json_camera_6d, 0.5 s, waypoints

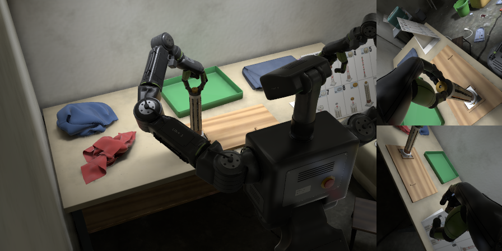R 508 -195 1596, 5 79 62, -83 -32 47, 18, tips 17 23 107, 17 70 108, 7 43 74, -10 40 66, -22 39 59. L 23 -138 1672, 4 79 62, -98 14 -11, 19, tips 15 -30 124, 24 -64 125, 6 -64 125, -10 -43 56, -22 -42 51. Base. Camera 1180, -4 -79 -62
{"right": {"position": [0.508, -0.195, 1.596], "rotation": [-0.563, 0.530, -0.634, -0.825, -0.317, 0.467], "gripper": 0.018, "thumb": [0.017, 0.023, 0.107], "index": [0.017, 0.070, 0.108], "middle": [0.007, 0.043, 0.074], "ring": [-0.010, 0.040, 0.066], "little": [-0.022, 0.039, 0.059]}, "left": {"position": [0.023, -0.138, 1.672], "rotation": [0.176, 0.602, -0.779, -0.984, 0.140, -0.114], "gripper": 0.019, "thumb": [0.015, -0.030, 0.124], "index": [0.024, -0.064, 0.125], "middle": [0.006, -0.064, 0.125], "ring": [-0.010, -0.043, 0.056], "little": [-0.022, -0.042, 0.051]}, "base": [0.000, 0.000, 0.000]}

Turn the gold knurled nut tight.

{"right": {"position": [0.508, -0.195, 1.596], "rotation": [-0.563, 0.529, -0.635, -0.825, -0.317, 0.467], "gripper": 0.018, "thumb": [0.017, 0.023, 0.107], "index": [0.017, 0.070, 0.108], "middle": [0.007, 0.043, 0.074], "ring": [-0.010, 0.040, 0.066], "little": [-0.021, 0.039, 0.059]}, "left": {"position": [0.023, -0.139, 1.673], "rotation": [0.532, 0.503, -0.681, -0.846, 0.353, -0.400], "gripper": 0.033, "thumb": [0.015, -0.022, 0.124], "index": [0.024, -0.071, 0.125], "middle": [0.006, -0.071, 0.125], "ring": [-0.010, -0.042, 0.059], "little": [-0.022, -0.041, 0.053]}, "base": [0.000, 0.000, 0.000]}
